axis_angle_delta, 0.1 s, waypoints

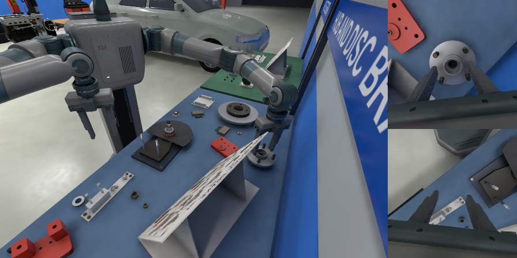R 421 -199 179, 0 0 -100, 38 93 0, 66. L 787 316 71, -1 0 -100, 37 93 0, 73. Base. Camera 1021 -265 607, -60 50 -62, 62 78 2

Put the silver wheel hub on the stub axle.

right position: -0.1 0.1 -0.1; rotation: 0.12 -0.99 -0.04 0.1
left position: -0.1 0.0 -2.0; rotation: -0.13 -0.98 -0.16 0.2
base: 0.0 0.0 0.0
